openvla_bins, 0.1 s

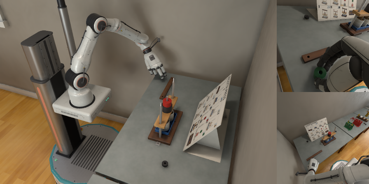R 173 -131 1789, 35 67 65, 29 59 -76, 29, tips 21 42 176, 34 93 178, 9 91 176, -14 59 80, -31 59 72. Base. Camera 1055, -4 -78 -62

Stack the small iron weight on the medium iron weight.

127 124 112 129 129 130 27 128 128 128 128 128 128 128 128 128 128 128 128 128 128 128 128 128 128
